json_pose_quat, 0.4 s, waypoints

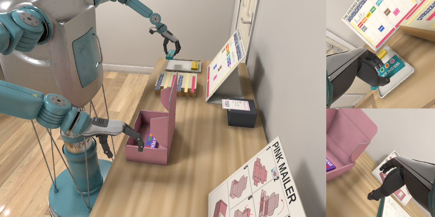R 392 -403 976, 34 7 -94, 92 17 34, 80, tips 15 -1 125, 21 94 125, 4 94 125. L 400 574 890, 0 0 -100, -100 6 0, 36, tips 15 -19 124, 21 -70 125, 4 -70 125. Base. Camera 586 -932 1489, -13 82 -56, 99 16 1
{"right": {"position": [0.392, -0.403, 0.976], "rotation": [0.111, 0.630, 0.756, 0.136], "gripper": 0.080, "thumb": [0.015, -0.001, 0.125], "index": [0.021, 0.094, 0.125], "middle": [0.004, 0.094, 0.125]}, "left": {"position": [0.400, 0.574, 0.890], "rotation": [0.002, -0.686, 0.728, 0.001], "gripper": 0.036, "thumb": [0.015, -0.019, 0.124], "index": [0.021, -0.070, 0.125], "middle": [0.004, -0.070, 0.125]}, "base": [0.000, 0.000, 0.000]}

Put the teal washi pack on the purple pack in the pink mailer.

{"right": {"position": [0.393, -0.402, 0.975], "rotation": [0.110, 0.630, 0.756, 0.137], "index": [0.021, 0.093, 0.125], "middle": [0.005, 0.095, 0.125]}, "left": {"position": [0.394, 0.488, 0.921], "rotation": [0.000, -0.686, 0.728, 0.000], "gripper": 0.022, "thumb": [0.017, -0.039, 0.120], "index": [0.021, -0.059, 0.122], "middle": [0.004, -0.063, 0.123]}}
